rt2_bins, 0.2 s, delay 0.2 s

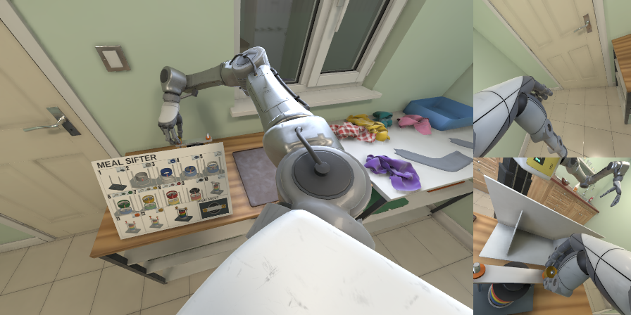R 634 -325 203, -1 -1 -100, -45 89 0, 20, tips 15 30 134, 26 65 135, 7 69 137, -11 45 61. L 489 450 371, 0 0 -100, -100 0 0, 104, tips 9 10 133, 25 -112 135, 6 -113 135, -11 -113 131. Base. Head -51 45. Camera 104 -62 627, 44 -55 -71, -78 -62 0

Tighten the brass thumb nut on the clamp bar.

0 127 129 127 127 129 47 241 128 128 129 128 128 128 128 128 128 128 128 128 128 128 128 128 128 128 0 128 128 128 128 128 128 128 128 128 128 128 128 128 128 128 128 128
